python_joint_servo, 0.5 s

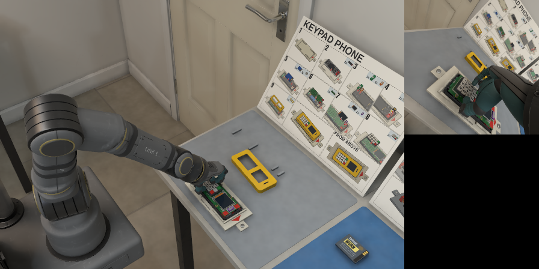R joints -74 -16 -94 144 -43 1 20, 394 -70 877, 0 3 -100, 100 -1 0, 19, tips 14 17 91, 14 60 92, 6 38 53. Torso joints 520. Base. Camera -45 -696 1843, 39 58 -71, 81 -58 -3
arm.servo_j([-1.296, -0.276, -1.635, 2.518, -0.759, 0.010, 0.355])
arm.gripper.move(0.019)
arm.move_thumb(0.014, 0.017, 0.091)
arm.move_index(0.014, 0.060, 0.092)
arm.move_middle(0.006, 0.038, 0.053)
torso.move(0.520)
base.move(0.000, 0.000, 0.000)

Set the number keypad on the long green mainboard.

arm.servo_j([-1.383, -0.258, -1.726, 2.519, -0.755, -0.020, 0.356])
arm.gripper.move(0.004)
arm.move_thumb(0.014, 0.021, 0.089)
arm.move_index(0.015, 0.054, 0.090)
arm.move_middle(0.006, 0.037, 0.053)
